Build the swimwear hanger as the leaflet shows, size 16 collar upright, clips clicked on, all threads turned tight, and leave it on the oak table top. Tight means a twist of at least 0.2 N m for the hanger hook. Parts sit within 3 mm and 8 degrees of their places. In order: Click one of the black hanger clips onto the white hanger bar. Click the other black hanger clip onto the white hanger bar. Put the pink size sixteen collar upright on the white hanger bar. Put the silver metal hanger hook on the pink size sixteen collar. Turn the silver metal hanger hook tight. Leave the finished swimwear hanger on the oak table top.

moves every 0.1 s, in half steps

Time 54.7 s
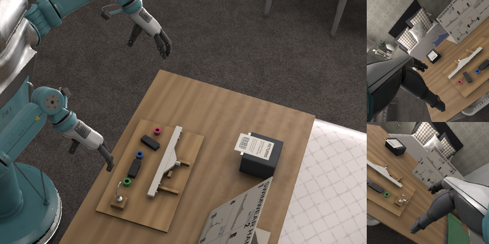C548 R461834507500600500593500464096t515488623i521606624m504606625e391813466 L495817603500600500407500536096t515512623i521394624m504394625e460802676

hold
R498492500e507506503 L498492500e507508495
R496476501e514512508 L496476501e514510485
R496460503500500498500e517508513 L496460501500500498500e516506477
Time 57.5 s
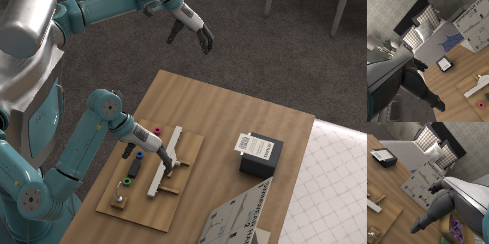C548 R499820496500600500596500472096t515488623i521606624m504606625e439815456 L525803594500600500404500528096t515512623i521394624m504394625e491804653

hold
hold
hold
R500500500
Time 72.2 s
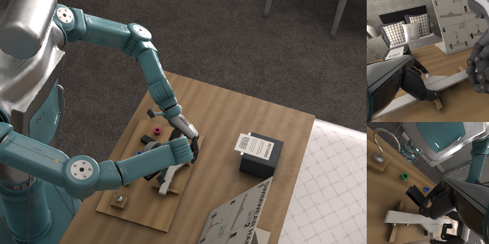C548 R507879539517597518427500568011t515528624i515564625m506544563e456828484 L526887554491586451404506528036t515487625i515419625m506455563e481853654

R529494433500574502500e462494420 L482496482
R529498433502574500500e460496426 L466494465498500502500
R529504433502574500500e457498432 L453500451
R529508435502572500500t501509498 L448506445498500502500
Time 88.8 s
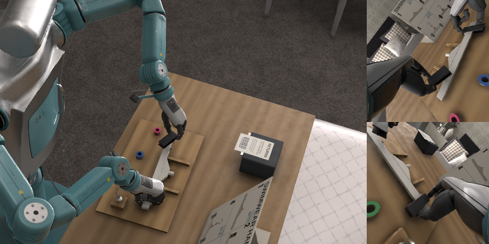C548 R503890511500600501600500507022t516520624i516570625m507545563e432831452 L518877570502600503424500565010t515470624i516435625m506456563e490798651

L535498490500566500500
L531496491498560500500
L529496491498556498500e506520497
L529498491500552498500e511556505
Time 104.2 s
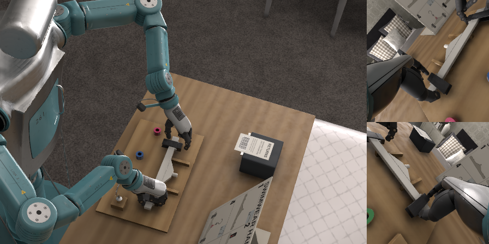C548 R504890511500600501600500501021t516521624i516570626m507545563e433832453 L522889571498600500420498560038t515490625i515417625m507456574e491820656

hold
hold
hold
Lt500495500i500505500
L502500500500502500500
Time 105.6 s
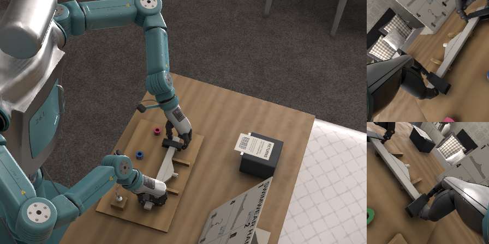C548 R504890511500600501600500501022t516521624i516570626m507545563e433832453 L522890572498600500420498560024t516481624i515428625m507456573e491820656

Lt502473493i504526492m500500497
Lt501472492i504527491m500500497
Li504527491m500500497
Lm500500497
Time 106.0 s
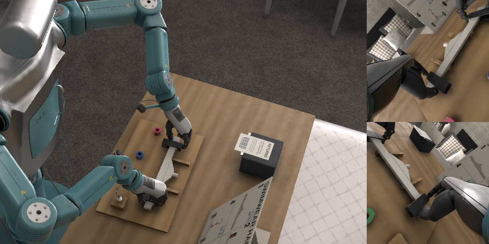C548 R504890511500600501600500501022t516521624i516570626m507545563e433832453 L522890572498600500420498560021t516479624i515430625m507456569e491820656

Lm500500497
Lm500500497
Lm500500497
Lm500500497
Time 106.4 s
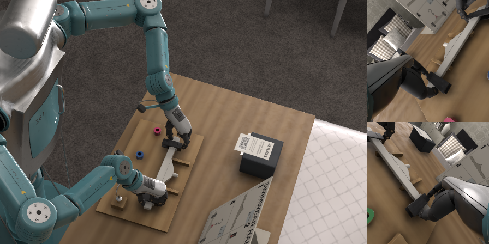C548 R504890511500600501600500501022t516521624i516570626m507545563e433832453 L522890572498600500420498560021t516479624i515430625m507456565e491820656

Lm500499498
Lm500499498
hold
hold
hold
hold
hold
hold
hold
hold
hold
Lt500473492
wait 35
Lt500473492
hold
hold
hold
hold
hold
hold
hold
hold
hold
hold
hold
hold
Rt503518496i501481494
hold
hold
hold
hold
hold
hold
hold
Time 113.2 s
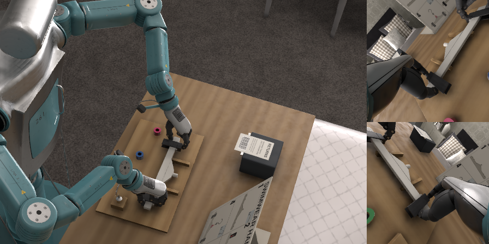C548 R504890511500600501600500501022t516520624i515569625m507545563e433832453 L522890571498600500420499560021t516479624i515430625m507455563e491820656

hold
hold
hold
hold
hold
Lt499473492
hold
hold
hold
hold
hold
hold
Rt502518497
hold
hold
hold
hold
hold
hold
hold
hold
hold
hold
hold
hold
hold
hold
Rt501519496i503483495
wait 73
Rt501518496i502485496 Lt499476493i503525492
Rt500508499i501493499 Lt499489498i501512498
Rt500499500i500501500 Lt500501500i501500500
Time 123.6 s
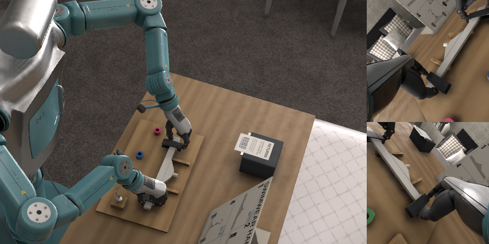C548 R504890511500600501600500501022t516520624i516570625m507545563e433832454 L522890571498600500420499560022t515479624i515429625m507455563e491821656

Li501499500
Rt500498500i500501500 Lt500501500i500499500
Rt500498500i500501500 L500496500t500501500i500499500
Rt500496500i500503500 L500484500t500503500i500497500
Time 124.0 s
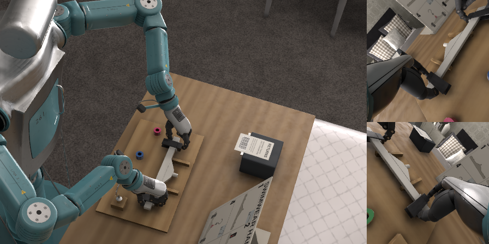C548 R504890511500600501600500501026t516517625i516572625m507545563e433832453 L522890572498600500420498560026t516482624i515427625m507455563e491820656

Rt500494500i500507500m500499505 L500470500t500506500i500493500m500501505
R500498500t500497500m500499506 L500454500t500504500i500494500m500501506
R500496500m500500506 L500442500i500497500m500500506
R500486502500498500500t500501500m500500506 L500436498m500500506e498462502
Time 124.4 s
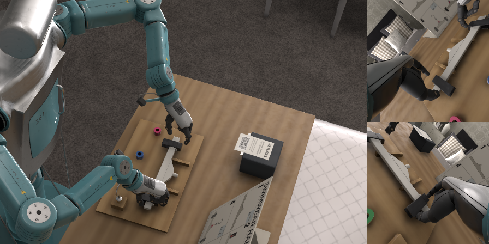C548 R504890511500600501600500501033t516513625i515578625m507544568e433831453 L522881572498600500420499560033t516486624i515421625m507456568e490816657

R499476508500496500500m500500505 L500434498500502502500m500500505e497460506
R499466530500488500500e515478507 L502424498498510502500m500500504e493460509
R502464558500476500500m500500502e528478519 L504412498494522505500t500499500
R503470590500464500500e542482534 L506402497493538511500
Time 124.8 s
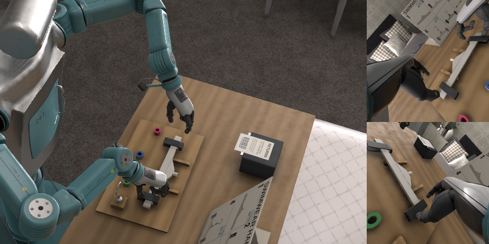C548 R504884517500600501600500510032t516514625i515579625m507544574e436828455 L522865571496600499425498566033t516486624i515421625m507456574e489808659

R502480612500454500500 L508400495489554515500
R501486623500448500500 L509420491488566517500t499500500
R501490627500446500500 L509452491488572519500
R503496628500446500500e556494575 L509504489490572523500
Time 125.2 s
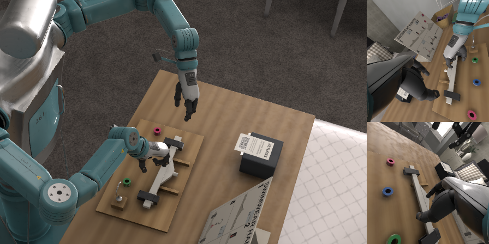C548 R504880542500600500590500544032t516514625i515579625m507544574e447827467 L524848570483598496460497592032t515486624i515421625m507456574e490806657

R503500628500446498500e553494583 L509552489492570523500
R501504629500446498500 L507594487494564521500
R501508627500446500500 L505614489496558519500
R500512621502450500500 L505620491499548514500
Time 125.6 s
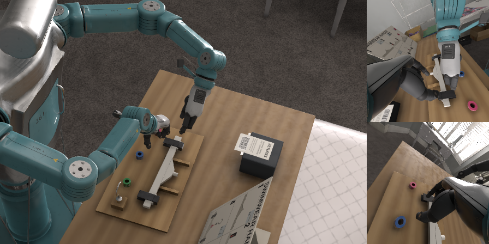C548 R505881569500600499566501575032t516514625i515579625m507544574e457826486 L524864568467594503507499600032t515486624i515421625m507456574e495820640

R501512608502454498500 L505610493501540512500
R500510578502466498500 L504580496503528508500
R501506548500480498500 L502550496502516504500
R500502522500490500500 L502524498502508500500
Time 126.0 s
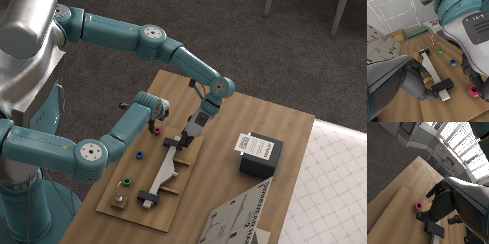C548 R505883586500600500545500589032t516514625i515579625m507544574e461829501 L525882567462592511528500596032t515486624i515421625m507456574e495829622

hold
hold
hold
hold
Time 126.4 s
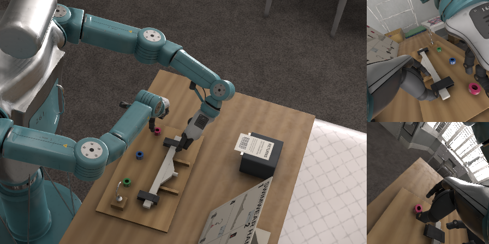C548 R505883587500600500543500590032t516514625i515579625m507544574e461830502 L525883567462592512529500596032t515486624i515421625m507456574e495830621

R502508498 L502504504i500501500
R502514498500502498500t500506499i500495499m500500499 L505508506500502498500t500493499i500507499m500500499
R502522498t500503500i500498500m499500500 L507516505t500498500i500502500m499500500
R500528500t500503500i500497500 L507522505500504498500t500495500i500504500
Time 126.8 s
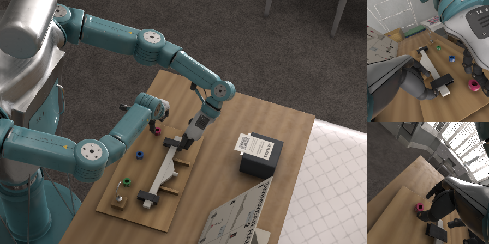C548 R505887587501600500544500590027t516517624i515576625m506544574e460831502 L526885568463592512530500595027t515482624i515424625m506456574e495830620

R502530500t500509499i501491499m500500498 L504524504t501487498i501513498m500500498
R500528500t500502500i500498500m500500501 L502520502t500498500i500503500m500500501
R500520500t499499500i499502500m500500501 L500516500t500503500i500496500
R500512500e496520502 L500512500
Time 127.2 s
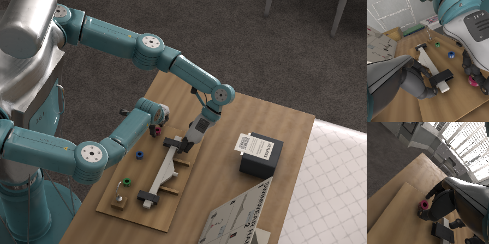C548 R505892587501600500544500590024t515520624i515574625m506544574e460834503 L526889568464592513531499595023t515479624i516427625m506456574e494832616

R500506500
R500504500t500499500
hold
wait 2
Rt500505500i500496500 Lt500496500i499504500
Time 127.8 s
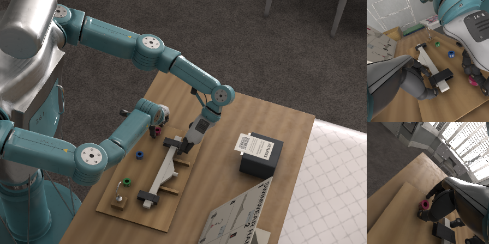C548 R505892587501600500544500590026t515519624i515575625m506544574e459836503 L526890568464592513531499595026t515481624i516425625m506456575e494832616

hold
Rt500505500i500496500 Lt500496500
Rt500504500i500496500 Lt500497500i500504500
Rt500503500i500496500 Lt500497500
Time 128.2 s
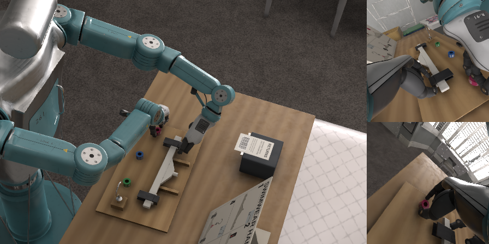C548 R505892587501600500544500590017t515525624i515570625m506544574e459836503 L526890568464592513531499595019t515476624i515429625m506456574e494832616

Rt500503500i500496500 Lt500497500i500504500
Rt500504500i500496500 Lt500497500i500504500
Ri500496500 Lt500497500i500504500
Rt500504500i500496500 Lt500497500i500504500
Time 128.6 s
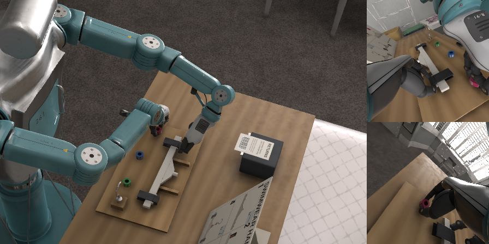C548 R505892587501600500544500590012t515528624i515566625m506544574e459836503 L526890568464592513531499595014t515474624i515433625m506456574e494832616

Rt500504500i500496500 Lt500497500i500504500
Rt500505499i500495499 Lt500501500i499500500
Rt501516495i502484495m500500497 Lt500490497i501510497m500500498
Rt503527489i505474489 Lt502478493i504521492m500500497
Rt503528488i505472487m500500497 Lt503471489i505528488m500500497
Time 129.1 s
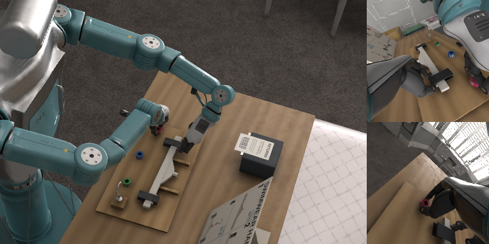C548 R505892587501600500544500590008t515531624i516564625m506544573e459836503 L526890568464592513531499595011t515472624i515435625m506456573e494832616

Rt503528488i502470486m500500497 Lm500500497
Rt507527489m500500497 Lm500500497
Rt509528489i501471487m500500497 Li502528488m500500497
R500496500t509529488i504472488m500500497 Lm500500497
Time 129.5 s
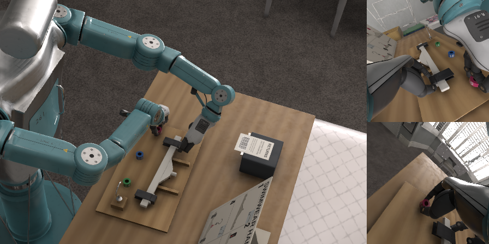C548 R505892587501600500544500590008t514531624i516563625m506544568e459836503 L527890568464592513531499595009t516470623i518436625m506456569e494832616

R500492500
R498480496m500500497 Lm500500497
R495466490
R486454477500498500500m500500497 Lm500500497
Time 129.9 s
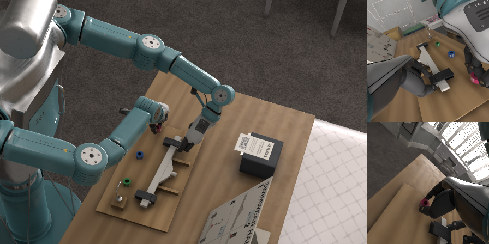C548 R505888586501600500544500590008t517531624i517563625m506544565e460834501 L527890568464592513531499595009t516470623i518436625m506456566e494832616

R474446458500494500500
R467438437500492500500 L500494500
R466436421500492502500m500501499 L500484500t503473490m500499499
R471436413500492502500e475464414 L498474500498500496500e508482535
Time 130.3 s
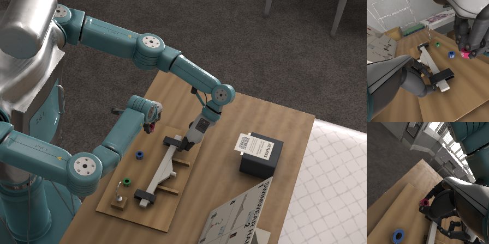C548 R499876574501600500540499592008t517531624i517563625m506544563e457829487 L527888568464592513531499595009t516470623i519436625m506456564e494832617

R477438410500490502500 L494468501495500486500
R489444415500492502500 L490466501492500477500
R504456423500492502500 L486470501488500465500
R517464428500494502500 L482474500486498459500
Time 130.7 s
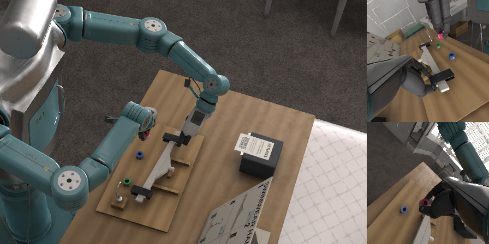C548 R496865558501600501535499594008t517531624i517563625m506545562e452824473 L526883568476597509531499595009t516470623i519435625m506455563e495827634

R533470426498494500500 L478476500483498450500
R544476423498494500500 L474478501480500442500
R543486433500494500500 L470480501477500436500e470480596
R535496450500494500500 L470484499477500436500t505474490e468482582
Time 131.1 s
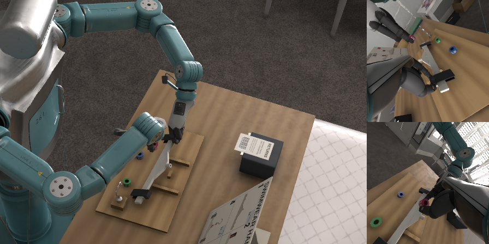C548 R504859541501600501530499595008t517531624i517563625m506545562e449823468 L522878568521598496529498596009t516470623i519435625m506455563e491823655

R521504472 L470488499480500440500
R511508487 L472492499480502444500
R504508496 L474498497480502444500e468544543
L476502496480500442500e460580538
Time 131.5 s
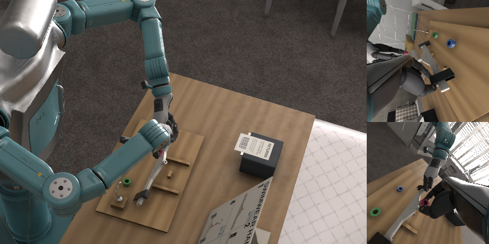C548 R507860537501600501529499596008t517531624i517563625m506545562e449823468 L519875567555582484529499596009t517470624i519436625m506455563e484826667

L478504498480500442500e451598531
L482508500482498442500
L486512501485498447500
L490514501490500461500
